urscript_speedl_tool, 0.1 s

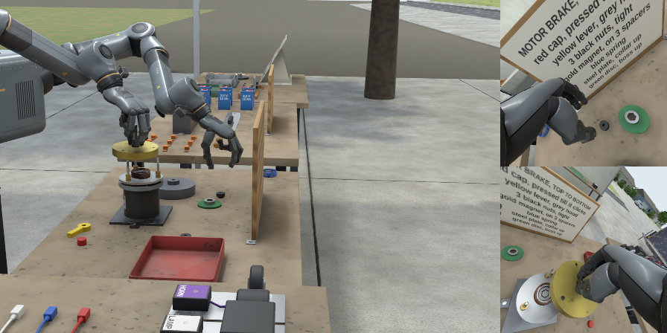R -283 370 1569, 0 100 1, 83 0 -56, 8, tips 17 34 123, 25 59 124, 6 59 124, -14 42 56. L -78 481 1783, 0 100 0, -99 0 13, 48, tips 17 -15 123, 27 -79 124, 6 -79 124, -13 -40 67. Base. Camera 591, 0 27 96, 100 -1 0

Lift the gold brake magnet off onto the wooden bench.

speedl(in_tool([-0.171, 0.087, 0.065, -0.03, 0.02, -0.38]), a=5) # right
rq_move(255) # right
set_thumb([0.000, 0.000, 0.000]) # right
set_index([0.000, 0.000, 0.000]) # right
set_middle([0.000, 0.000, 0.000]) # right
set_ring([0.000, 0.000, 0.000]) # right
speedl(in_tool([0.000, 0.000, 0.000, 0.00, 0.00, 0.00]), a=5) # left
rq_move(126) # left
set_thumb([0.000, 0.000, 0.000]) # left
set_index([0.000, 0.000, 0.000]) # left
set_middle([0.000, 0.000, 0.000]) # left
set_ring([0.000, 0.000, 0.000]) # left
set_base([0.000, 0.000, 0.00])
